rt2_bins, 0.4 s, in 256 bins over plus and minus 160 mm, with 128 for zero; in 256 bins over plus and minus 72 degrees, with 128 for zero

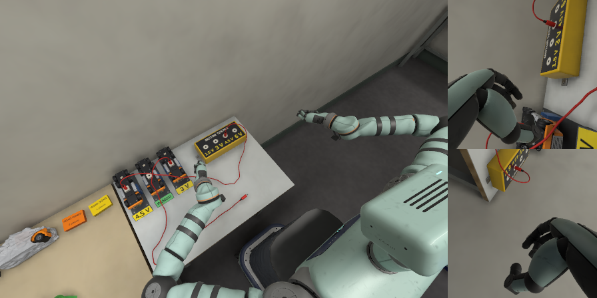R 500 -359 1000, 76 -48 -43, 55 84 3, 17, tips 14 19 90, 14 60 92, 5 37 63. L 562 188 920, 48 21 -85, -76 58 -29, 17, tips 14 -19 90, 14 -60 91, 5 -36 63. Base. Camera 229 294 1744, 38 -29 -88, -58 -81 1

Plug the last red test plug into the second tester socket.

0 128 128 128 128 128 128 200 128 128 128 128 128 128 128 128 128 91 112 121 104 142 134 202 128 128 128 128 128 128 128 128 128 128 128 128
